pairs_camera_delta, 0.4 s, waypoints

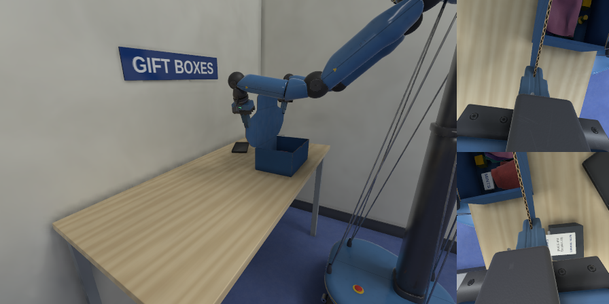R 363 -269 1417, -20 98 -3, -82 -15 55, 2. L 94 -136 1042, 26 76 60, 83 15 -55, 2. Base. Camera 471, -4 -95 -31

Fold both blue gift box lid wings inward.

R: position x=+1 y=+1 z=-1 rotation rx=+0.0 ry=+0.9 rz=+0.2 grip=+2 | L: position x=+1 y=+0 z=+0 rotation rx=+0.0 ry=-1.0 rz=-0.3 grip=+3 | base forward=+0 left=+0 turn_left=+0.0
